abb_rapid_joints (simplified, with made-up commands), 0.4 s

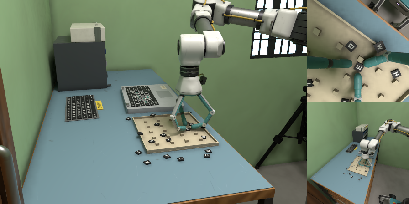R joints 110 44 -113 125 91 -74 -17, 506 -133 -10, 0 0 -100, -11 99 0, 24, tips 0 -18 167, 16 9 168, -16 9 167. Torso joints 281. Base. Camera 796 733 415, -19 -93 -33, -98 20 0
MoveAbsJ [109.8,43.6,-112.5,125.0,91.4,-74.1,-17.1], v10, fine, tool0;
g_MoveTo 23.9;
Set_thumb [0.0,-18.3,167.4];
Set_index [16.1,9.4,167.6];
Set_middle [-15.7,9.0,167.4];
Set_torso [280.8];
Set_base [0.0,0.0,0.0];

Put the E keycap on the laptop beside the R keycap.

MoveAbsJ [109.2,43.5,-112.7,124.8,90.7,-73.7,-17.6], v20, fine, tool0;
g_MoveTo 22.5;
Set_thumb [0.0,-16.9,167.3];
Set_index [15.1,8.3,167.7];
Set_middle [-14.7,8.6,167.4];
